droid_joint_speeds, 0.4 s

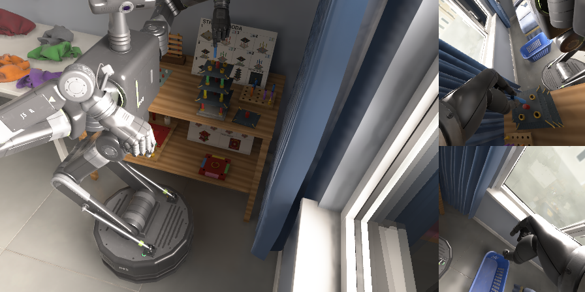R joints 77 120 -22 141 121 -81 29, 206 -336 1161, 1 0 -100, 100 8 1, 23, tips 15 20 125, 15 73 125, 7 44 74, -10 40 66, -22 39 59. L joints 95 104 -60 118 136 -95 -49, 228 378 1118, 0 1 -100, -24 97 1, 3, tips 15 -31 125, 17 -52 126, 6 -45 65, -10 -42 58, -22 -41 52. Torso joints 281. Base. Camera 500 -852 1757, -12 70 -70, 97 24 8

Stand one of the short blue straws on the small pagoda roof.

[0.00, 0.00, 0.00, 0.00, 0.00, 0.00, 0.00, 0.76, 0.000, 0.000, 0.000, 0.000, 0.000, 0.000, 0.000, 0.000, 0.000, 0.000, 0.000, 0.000, 0.000, 0.000, 0.000, -0.04, 0.15, -0.11, 0.20, -0.01, 0.17, -0.07, 1.00, 0.000, 0.000, 0.000, 0.000, 0.000, 0.000, 0.000, 0.000, 0.000, 0.000, 0.000, 0.000, 0.000, 0.000, 0.000, 0.000, 0.000, 0.000, 0.000]
